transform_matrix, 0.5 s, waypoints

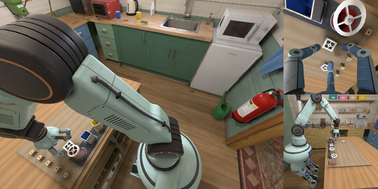R 428 169 86, -1 -1 -100, 17 99 -1, 62, tips 0 -39 146, 34 19 147, -34 19 146. Base. Camera 2 141 669, 24 -57 -78, -92 -39 0
matrix: -0.986 0.167 -0.011 0.428 0.167 0.986 -0.008 0.169 0.009 -0.009 -1.000 0.086; gripper: 0.062; thumb: 0.000 -0.039 0.146; index: 0.034 0.019 0.147; middle: -0.034 0.019 0.146
base: 0.000 0.000 0.000

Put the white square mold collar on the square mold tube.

matrix: -0.989 0.145 0.004 0.431 0.145 0.989 -0.002 0.169 -0.004 -0.001 -1.000 0.026; index: 0.034 0.020 0.146; middle: -0.034 0.020 0.146
